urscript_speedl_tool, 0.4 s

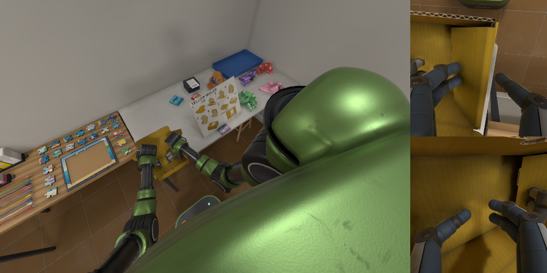R -225 899 347, -44 86 -26, -68 -51 -52, 26, tips 0 -20 144, 12 23 146, -12 23 147. L -327 874 265, 9 99 6, -81 11 -57, 51, tips 0 34 145, 12 -35 147, -12 -34 146. Base. Camera 926, 0 86 51, 100 0 0

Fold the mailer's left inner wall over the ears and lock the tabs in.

speedl(in_tool([0.000, -0.001, -0.001, 0.00, 0.00, 0.00]), a=5) # right
rq_move(128) # right
set_thumb([0.000, 0.000, 0.000]) # right
set_index([0.000, 0.000, 0.000]) # right
set_middle([0.000, 0.000, 0.000]) # right
speedl(in_tool([0.001, 0.001, 0.003, -0.03, 0.00, 0.00]), a=5) # left
rq_move(153) # left
set_thumb([0.000, 0.000, 0.000]) # left
set_index([0.000, 0.000, 0.000]) # left
set_middle([0.000, 0.003, 0.000]) # left
set_base([0.000, 0.000, 0.000])
